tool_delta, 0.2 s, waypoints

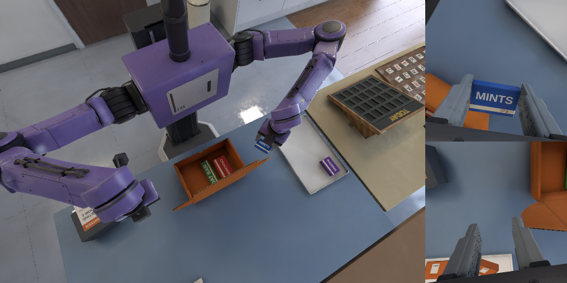R -159 547 41, -3 100 -1, 85 3 53, 40. L 239 708 288, 0 100 1, 83 0 -56, 59. Base. Camera 835, 3 93 38, 100 -4 0

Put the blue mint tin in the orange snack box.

R500500500500500500500 L437469495501499458491 B500500500
